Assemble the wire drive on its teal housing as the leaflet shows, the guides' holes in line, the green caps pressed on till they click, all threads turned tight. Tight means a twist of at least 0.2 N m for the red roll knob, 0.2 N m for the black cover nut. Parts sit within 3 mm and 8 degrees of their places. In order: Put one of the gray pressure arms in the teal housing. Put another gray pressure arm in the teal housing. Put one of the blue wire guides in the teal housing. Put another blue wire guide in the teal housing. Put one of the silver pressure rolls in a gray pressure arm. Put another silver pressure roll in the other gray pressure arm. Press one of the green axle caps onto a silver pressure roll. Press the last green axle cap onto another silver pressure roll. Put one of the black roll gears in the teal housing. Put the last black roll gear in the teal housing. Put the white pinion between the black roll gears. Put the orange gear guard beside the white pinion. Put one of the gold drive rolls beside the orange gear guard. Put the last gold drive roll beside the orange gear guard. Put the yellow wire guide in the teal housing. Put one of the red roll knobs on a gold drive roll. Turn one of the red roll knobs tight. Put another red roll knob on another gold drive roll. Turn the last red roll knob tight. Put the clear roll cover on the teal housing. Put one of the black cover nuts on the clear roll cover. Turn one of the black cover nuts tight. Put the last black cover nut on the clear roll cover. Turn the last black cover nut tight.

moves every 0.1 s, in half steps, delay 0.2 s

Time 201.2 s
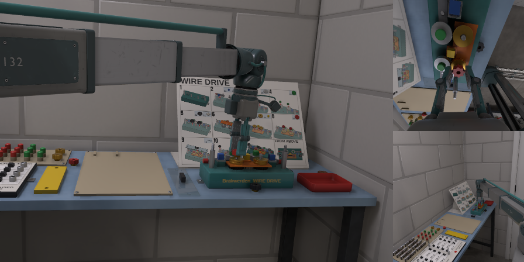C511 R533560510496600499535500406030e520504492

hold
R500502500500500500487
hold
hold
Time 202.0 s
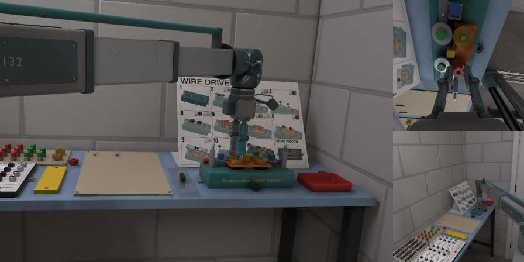C511 R533560510500600500535500406024e517504491

hold
hold
R500500500500514500500
R500500500500536500500
R500500500500574500500
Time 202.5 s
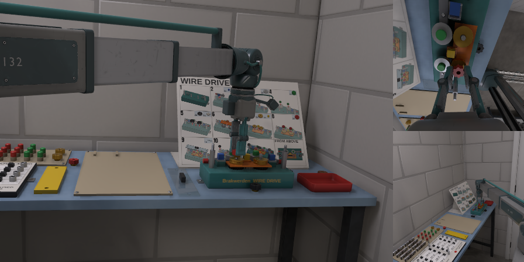C511 R533560510500600500535500406024e517504491

R500500500500606500500
R500500500500628500500
R500500500500638500500
R500500500500640500500
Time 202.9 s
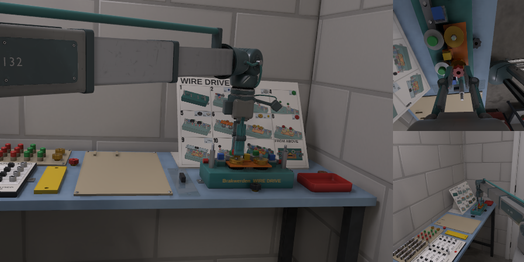C511 R533560510500600500491500400024e517504491

R500500500500640500500
R498500501500640500500
R498500501500640500500
R500500500500640500500
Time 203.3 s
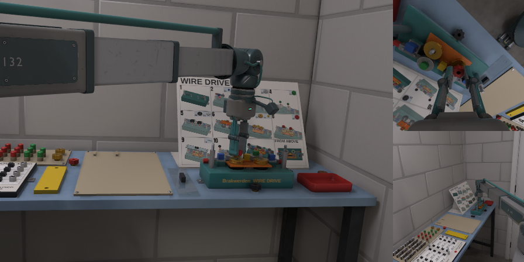C511 R533560510500600500428500431024e517504491

R500500500500640500500
R501500502500640500500
R501500502500642500500
R501500502499642498500
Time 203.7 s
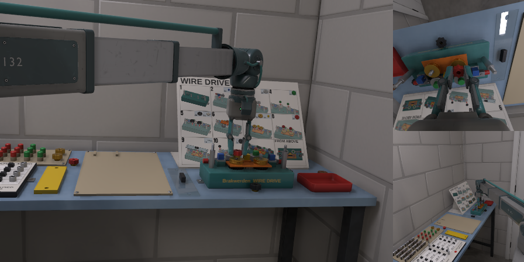C511 R533560510500600500400500506024e517504491

R501500502499640498500
R501500502500640500500
R501500502500640500500
R501500502500640500500
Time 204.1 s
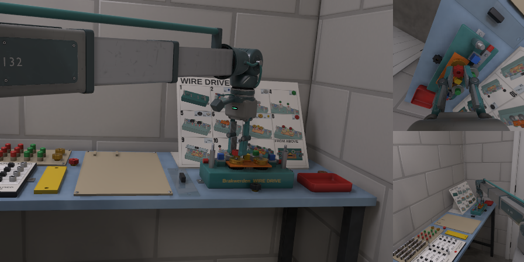C511 R533560510500600500445500584024e517504491

R500500500500640500500
R500500500500640500500
R500500500500640500500
R500500500500640500500
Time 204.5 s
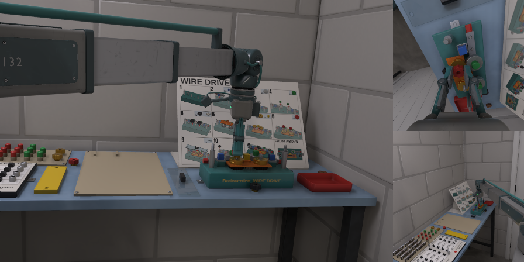C511 R533560510500600500524500597024e517504491

R500500500500640500500
R500500500500642500500
R500500500500642500500
R500500500500640500500
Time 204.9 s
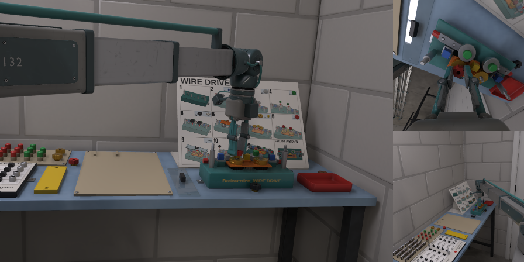C511 R533560510500600500582500557024e517504491

R500500500500632500500
R500500500500594500500
R500500500500550500500
hold
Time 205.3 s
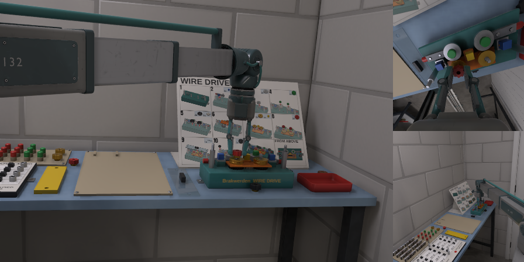C511 R533560510500600500598500479024e517504491

hold
hold
R500500500500486500510
R500500500500464500506
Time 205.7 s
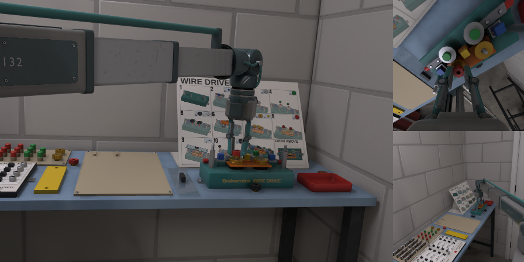C511 R533560510500600500591500458024e517504491

R500500500500428500500
R500500500500396500500
R500500500500374500500
R500500500500366500500
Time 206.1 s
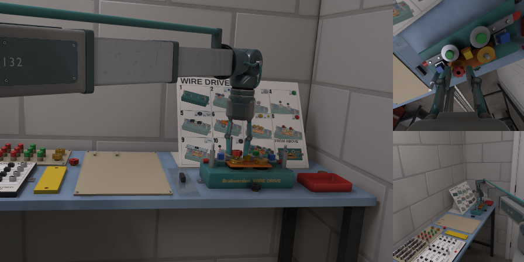C511 R533560510500600500598500482030e517504491

R500500500500364500500
R500500500500362500500
R500500500500362500500
R500500500500362500500
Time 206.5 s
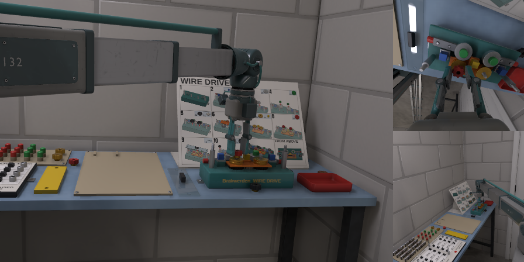C511 R533560510500600500582500557030e517504491

R500500500500364500500
R500500500500364500500
R500500500500364500500
R500500500500362500500
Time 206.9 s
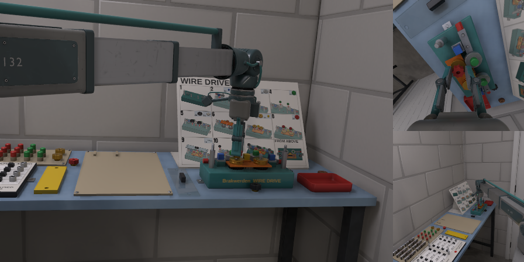C511 R533560510500600500506500600030e517504491

R500500500500362500500
R500500500500362500500
R500500500500364500500
R500500500500364500500
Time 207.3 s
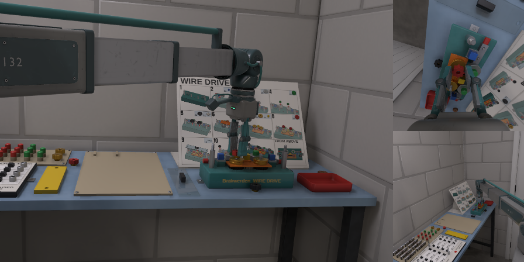C511 R533560510500600500440500580030e517504491

R500500500500364500500
R500500500500362500500
R500500500500362500500
R500500500500362500500
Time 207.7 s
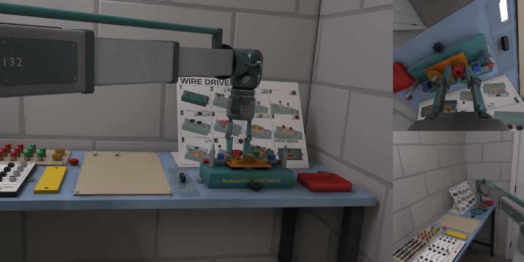C511 R533560510499600500401499512030e517504491

R500500500500364500500
R500500500502364499500
R500500500502364499500
R500500500500362500500
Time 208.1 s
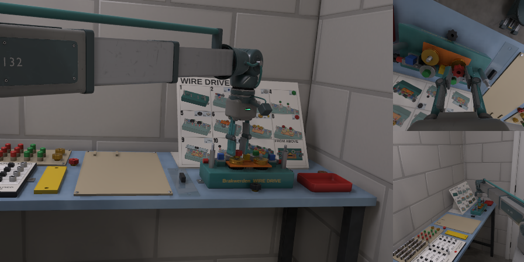C511 R533560510500600500430500429030e517504491

R500500500500362500500
R500500500500362500500
R500500500500364500500
R500500500500372500500
